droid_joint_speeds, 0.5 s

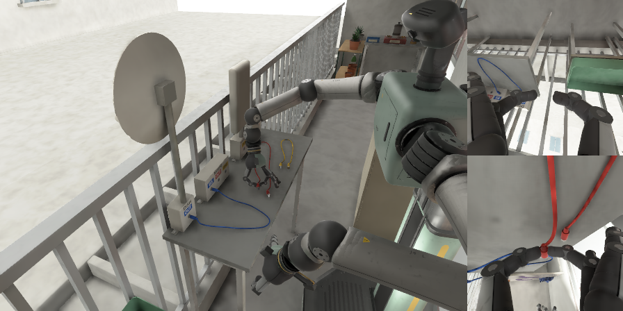R joints 72 35 -90 75 -68 18 -67, 533 -118 38, -21 47 -86, -95 -31 7, 8, tips 0 -15 129, 23 96 135, 0 10 130, -23 78 145. L joints 108 100 -114 125 -56 0 5, 443 400 169, 43 -29 -86, 34 93 -14, 22, tips 0 21 129, 23 -101 131, 0 -19 131, -23 -103 129. Torso joints 759. Base. Camera 386 882 866, 21 -81 -55, -97 -23 -3

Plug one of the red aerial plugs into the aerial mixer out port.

[-0.25, 0.22, 0.39, 0.14, 0.21, -0.01, 0.81, 1.00, 0.000, -0.014, 0.014, 0.000, -0.021, 0.012, 0.000, 0.022, 0.024, 0.000, -0.002, 0.002, 0.00, 0.00, 0.00, 0.00, 0.00, 0.00, 0.00, 0.82, 0.000, 0.000, 0.000, 0.000, 0.000, 0.000, 0.000, 0.000, 0.000, 0.000, 0.000, 0.000, 0.000, 0.000, 0.000, 0.000]
